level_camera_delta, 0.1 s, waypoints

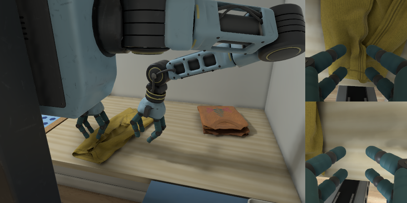R -29 379 645, -23 97 9, 89 25 -37, 25, tips 18 -21 131, 19 21 131, -19 21 131, -19 -21 131. L -218 405 702, 2 100 -1, 98 -2 -19, 25, tips 18 21 131, 19 -21 131, -19 -21 131, -19 21 131. Base. Camera 465, -1 38 93, 100 2 0

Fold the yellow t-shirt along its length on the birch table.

R501500500500500500501t500500501i500500500m500500500r500499500 L462478540496476494499t500500500i500500500m500500500r500500500 B501500500
